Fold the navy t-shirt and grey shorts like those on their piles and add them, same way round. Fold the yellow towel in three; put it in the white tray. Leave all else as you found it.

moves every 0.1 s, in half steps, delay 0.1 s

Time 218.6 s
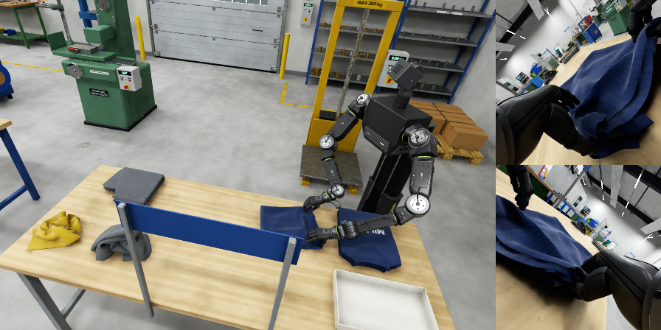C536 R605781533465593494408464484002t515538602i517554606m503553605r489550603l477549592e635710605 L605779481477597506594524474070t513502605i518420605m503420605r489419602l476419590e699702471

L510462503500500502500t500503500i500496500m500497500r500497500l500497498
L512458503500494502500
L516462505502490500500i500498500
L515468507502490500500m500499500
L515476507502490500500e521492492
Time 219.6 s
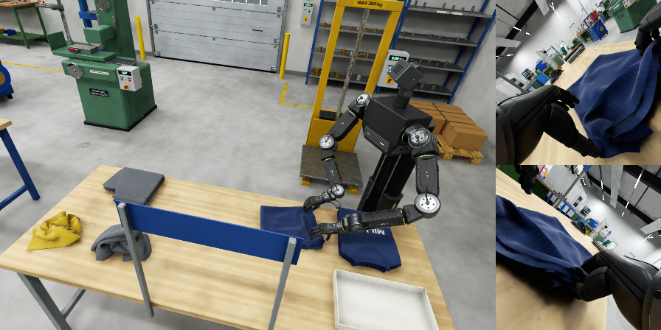C536 R605781533465593494408464484002t515538602i517554606m503553605r489550603l477549592e634710605 L608770481476597506595524480076t513505604i518416606m503417605r489416602l477419589e704696466

hold
L492498503498498498500t500495500i500504500m500505500r500505500l500505502
L478498504499496494500t500489500i500510500m500511500r500510500l500511502
L459500506497494490500t500489500i500511500m500512500r500512500l500513502
L445502507497492488500t500489500i500510500m500512500r500512500l500512500
L437506509495490484500t500489500i500510500m500512500r500512500l499511500
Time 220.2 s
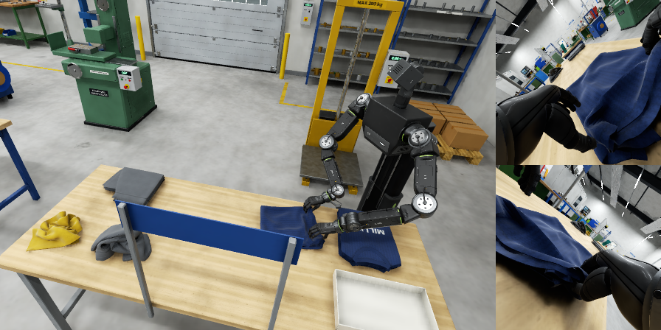C536 R605781533465593494408464484002t515538602i517554606m503553605r489550603l477549592e634710605 L603771482480598504596520483051t513493605i517429606m503430605r489430602l477434592e700698468

L435508508496488482500t500490500i500511500m500512500r500512500l500511500
L439514507496488480500t500490500i500512500m500512500r500512500l500505500
L447520505496488480500t500490500i500513500m500511500r500511500l500505500
L457532506496492482500t500490500i500507500m500505500r500506500
L467540505496494482500t500495500i500505500m500503500r500503500
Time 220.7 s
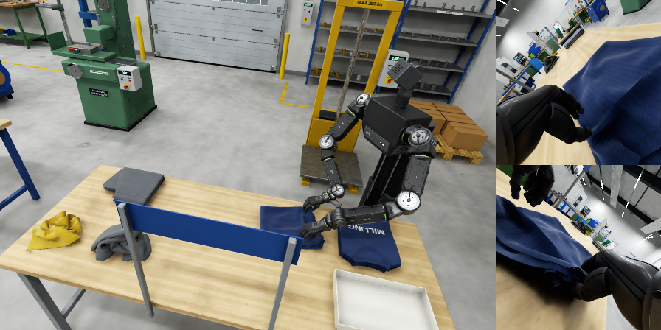C536 R605781533465593494408464484002t515538602i517554606m503553605r489550603l477549592e634710605 L592774482493600501599507490018t513477605i517446606m503447605r489447602l477445592e686701476

L478544504497496486500
L486538505497496488500t500495498i500505498m500503499
L492524503499498494500t500498500i500501500m500501500
Lt500499500i500499500
hold
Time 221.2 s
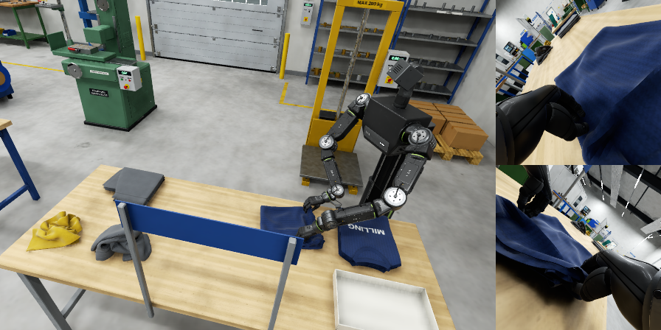C536 R605781533465593494408464484002t515538602i517554606m503553605r489550603l477549592e635710605 L589781482501600500600499491011t513473604i517449605m503449605r489448602l477446592e678702482

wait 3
L502498504
L502500504
L504502504
L504502502
L504502502
